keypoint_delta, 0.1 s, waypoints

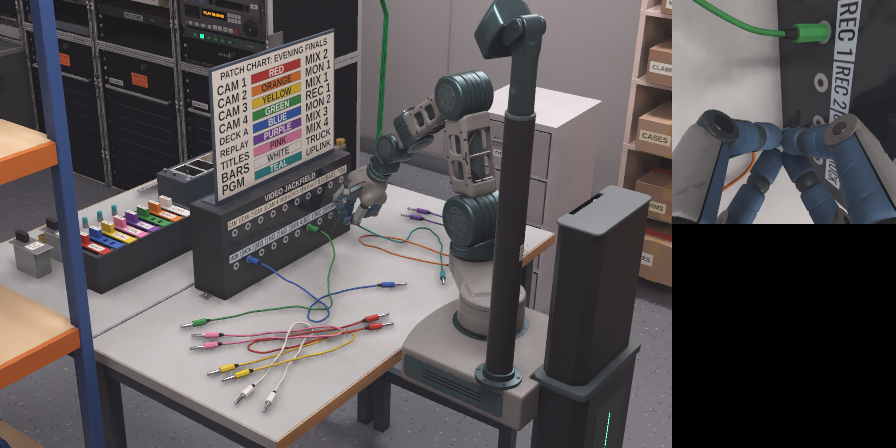R 34 1073 2316, -42 83 36, 1 -39 92, 7, tips 0 -16 155, 10 0 154, 0 10 154, -14 0 155. Base. Camera 2016, 0 43 90, 100 0 0

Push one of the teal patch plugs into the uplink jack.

R494500505500498506500503493t500506497i493500496m500493496r511500494 B500500500
